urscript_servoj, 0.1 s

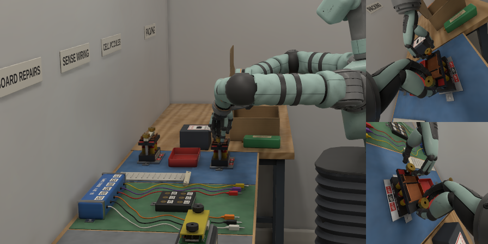R joints 93 48 -78 101 87 -59 48, 543 -15 103, -1 -2 -100, 68 73 -2, 28, tips 13 20 104, 20 61 105, 5 60 105. L joints 90 63 -79 113 88 -55 43, 515 90 104, -1 1 -100, -66 75 1, 28, tips 12 -20 105, 20 -60 105, 5 -60 105. Torso joints 189. Base. Camera -158 1972 588, 39 -90 -21, -92 -39 -2
servoj([1.6247, 0.8396, -1.3672, 1.7570, 1.5190, -1.0368, 0.8460]) # right
rq_move(166) # right
set_thumb([0.013, 0.020, 0.104]) # right
set_index([0.020, 0.061, 0.105]) # right
set_middle([0.005, 0.060, 0.105]) # right
servoj([1.5703, 1.1020, -1.3742, 1.9677, 1.5411, -0.9612, 0.7475]) # left
rq_move(166) # left
set_thumb([0.012, -0.020, 0.105]) # left
set_index([0.020, -0.060, 0.105]) # left
set_middle([0.005, -0.060, 0.105]) # left
set_torso([0.189])
set_base([0.000, 0.000, 0.0000])

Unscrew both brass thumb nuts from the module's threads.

servoj([1.7002, 0.7853, -1.4432, 1.8270, 1.3536, -1.2999, 1.5904]) # right
rq_move(177) # right
set_thumb([0.013, 0.022, 0.104]) # right
set_index([0.020, 0.059, 0.105]) # right
set_middle([0.005, 0.057, 0.105]) # right
servoj([1.4712, 1.0543, -1.2346, 1.7856, 2.0155, -1.0209, -0.0669]) # left
rq_move(183) # left
set_thumb([0.012, -0.023, 0.105]) # left
set_index([0.020, -0.056, 0.105]) # left
set_middle([0.005, -0.058, 0.106]) # left
